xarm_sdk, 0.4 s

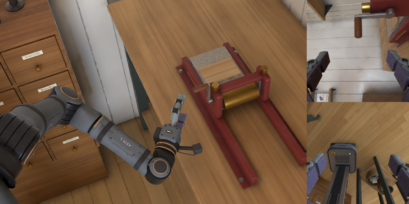R 641 -217 1141, 0 0 -100, 0 -100 0, 106. L 277 647 1088, -8 99 7, -6 6 -100, 99. Camera 665 -116 2197, -34 52 -78, 90 42 -11
right.set_servo_cartesian([640.5, -216.6, 1141.0, 179.9, 0.1, 0.0])
right.set_gripper_position(850)
left.set_servo_cartesian([277.1, 647.0, 1088.0, -86.2, 3.3, 4.6])
left.set_gripper_position(796)

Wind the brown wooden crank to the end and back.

right.set_servo_cartesian([641.1, -215.6, 1140.8, 179.9, 0.1, 0.0])
left.set_servo_cartesian([298.2, 709.8, 1088.9, -86.2, 3.4, 4.7])
left.set_gripper_position(360)
